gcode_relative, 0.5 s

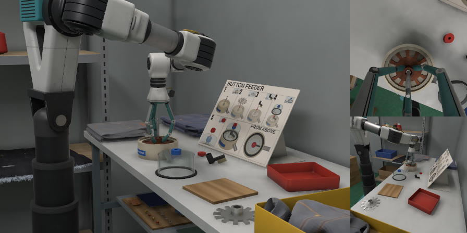R 487 147 61, 0 0 -100, -28 -96 0, 23, tips 0 -17 199, 14 10 198, -17 8 199. Base. Camera -540 -1317 467, 59 79 -17, 80 -60 0

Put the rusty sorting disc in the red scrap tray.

G91 G1 X-0.2 Y0.1 Z2.3 A0.0 B0.0 C0.0 S8.3
M100 (index) 0.0 -0.9 0.1
M100 (middle) 1.0 0.3 -0.9
